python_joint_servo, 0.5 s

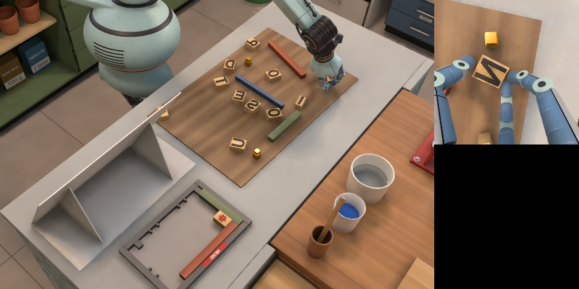R joints 103 68 54 34 56 11, -99 -713 29, 30 -22 -93, -66 -75 -4, 35, tips 0 -58 147, 9 5 147, -8 4 146. Torso joints 279. Base. Camera -1256 -798 1116, 57 23 -79, 38 -92 1
arm.servo_j([1.789, 1.182, 0.941, 0.590, 0.972, 0.195])
arm.gripper.move(0.035)
arm.move_thumb(0.000, -0.058, 0.147)
arm.move_index(0.009, 0.005, 0.147)
arm.move_middle(-0.008, 0.004, 0.146)
torso.move(0.279)
base.move(0.000, 0.000, 0.000)

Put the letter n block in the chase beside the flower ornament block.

arm.servo_j([1.790, 1.181, 0.943, 0.591, 0.971, 0.194])
arm.gripper.move(0.015)
arm.move_thumb(0.000, -0.039, 0.146)
arm.move_index(0.008, 0.004, 0.146)
arm.move_middle(-0.009, 0.005, 0.147)
